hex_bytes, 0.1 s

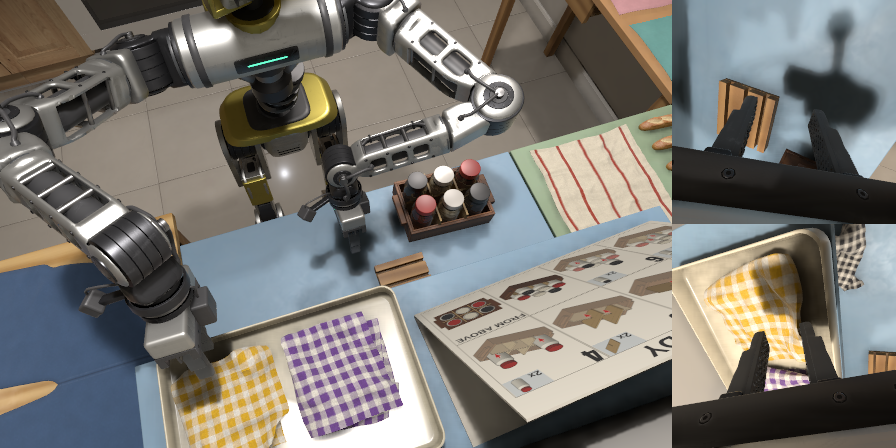R -201 603 66, 12 90 -41, -26 43 87, 31. L -3 888 344, 8 95 -30, -27 31 91, 51. Base. Camera 1849, -4 92 39, 100 4 0

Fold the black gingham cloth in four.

82B847797811803801B0A8008008008008008008A4800800800
